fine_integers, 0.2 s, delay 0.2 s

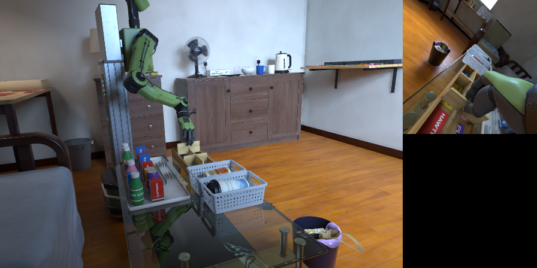R 166 -465 520, -10 -3 -99, -8 -100 4, 1, tips 15 38 124, 24 55 125, 6 54 125, -10 43 56. Base. Camera -360 -1727 903, 42 88 -24, 90 -44 -4
16572,-46464,52009,31005,-1289,-1548,127,1503,3817,12429,2384,5462,12462,614,5425,12517,-986,4284,5559,0,0,0

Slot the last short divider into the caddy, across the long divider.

16608,-46529,51100,31103,-1296,-1583,0,1622,5050,12012,2251,4942,12285,561,4732,12186,-982,4203,5613,2,0,-1
